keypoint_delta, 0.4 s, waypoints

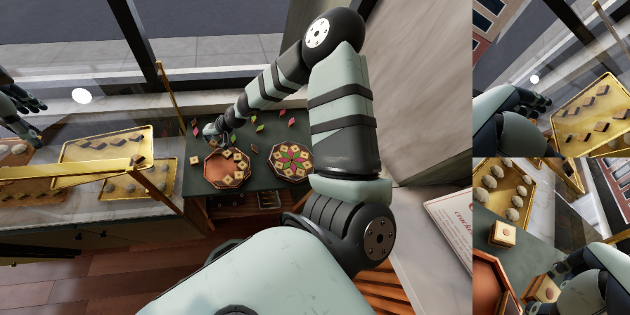R -94 554 412, 0 100 2, -92 -1 40, 18, tips 13 17 104, 13 60 106, 6 37 58, -8 34 52. L -352 223 209, 0 100 0, 50 0 -87, 81, tips 13 10 103, 18 -89 104, 3 -89 105, -11 -90 102. Base. Head -30 58. Camera 616, 0 85 53, 100 0 0

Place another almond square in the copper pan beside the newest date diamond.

R511507461490499511512500485t501507499i501494499m500500500r500500500 L500500500500500500500500500 B500499500 E500497
